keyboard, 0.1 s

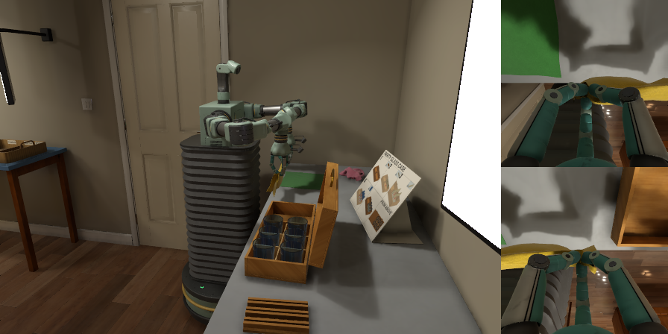R 134 496 1513, 0 100 0, -68 0 -73, 5, tips 0 -16 143, 5 -1 146, -11 1 144. L 178 497 1707, 0 100 0, 29 0 -96, 4, tips 0 15 143, 7 2 144, -7 -1 144. Base. Camera 670, 0 29 96, 100 1 0

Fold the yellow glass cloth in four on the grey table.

R> z19 L> z19
